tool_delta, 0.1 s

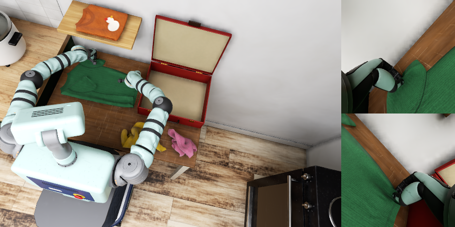R -62 1224 723, 0 100 1, 23 -1 97, 0, tips 13 37 101, 14 49 104, 4 46 103. L -332 1223 857, 0 100 1, -23 1 -97, 0, tips 13 -38 101, 14 -49 104, 4 -47 104. Base. Camera 2036, 11 92 38, 99 -12 0

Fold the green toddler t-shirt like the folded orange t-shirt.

R500498504501500500500t503519490i502483493m500494497 L499502505499500500500t503480490i502519492m500506497 B500500500
